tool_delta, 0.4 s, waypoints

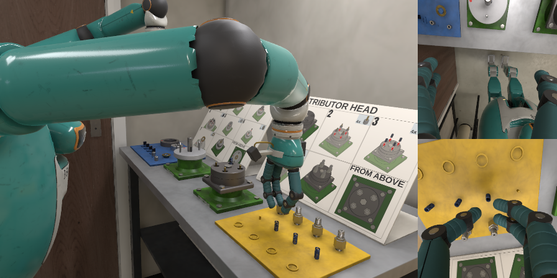R 158 283 607, 0 100 2, -38 -2 93, 15, tips 0 -17 145, 12 16 147, -12 16 146. L -155 80 942, 0 100 0, 49 0 -87, 126, tips 0 75 145, 12 -74 147, -12 -74 147. Base. Camera 355, 1 23 97, 100 -2 0

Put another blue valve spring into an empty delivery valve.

R500501538500500500501t500500500i500501500m500499500 L500500500
